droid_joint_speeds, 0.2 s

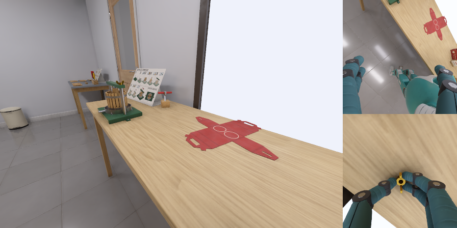R joints 51 98 -95 62 132 -51 -139, 262 -733 17, 1 -1 -100, -16 99 -1, 9, tips 0 -14 145, 12 12 146, -12 12 146. L joints 89 133 -45 109 -40 95 -68, 250 414 485, 37 -30 -88, 3 -94 33, 126, tips 0 75 145, 12 -74 147, -12 -74 147. Torso joints 483. Base. Head 4 21. Camera 201 7 278, 93 7 -36, 8 -100 0

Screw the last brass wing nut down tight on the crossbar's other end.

[0.01, 0.02, 0.00, 0.02, -0.02, 0.00, 0.01, 1.00, 0.000, 0.037, -0.016, 0.000, -0.026, -0.010, 0.000, -0.026, -0.010, 0.00, 0.01, -0.01, 0.00, 0.00, 0.00, -0.01, 0.00, 0.000, 0.000, 0.000, 0.000, 0.000, 0.000, 0.000, 0.000, 0.000, 0.000, 0.000, 0.000, 0.00, 0.00, 0.00]
